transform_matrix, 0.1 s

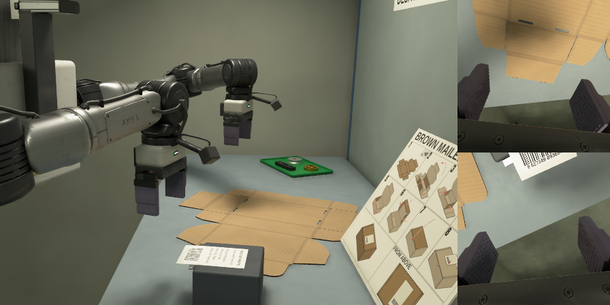R 439 -92 980, 0 0 -100, 0 -100 0, 94. L 419 386 1007, 0 0 -100, 0 -100 0, 94. Base. Camera 823 -826 1253, -33 92 -22, 94 34 2
right matrix: 1.000 -0.001 0.001 0.439 -0.001 -1.000 0.001 -0.092 0.001 -0.001 -1.000 0.980; gripper: 0.094
left matrix: 1.000 0.000 -0.002 0.419 0.000 -1.000 0.000 0.386 -0.002 0.000 -1.000 1.007; gripper: 0.094
base: 0.000 0.000 0.000

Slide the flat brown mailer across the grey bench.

right matrix: 1.000 -0.001 0.000 0.439 -0.001 -1.000 0.000 -0.092 0.000 0.000 -1.000 0.981
left matrix: 1.000 0.000 0.000 0.419 0.000 -1.000 0.000 0.386 0.000 0.000 -1.000 1.007
base: -0.004 0.009 -0.100
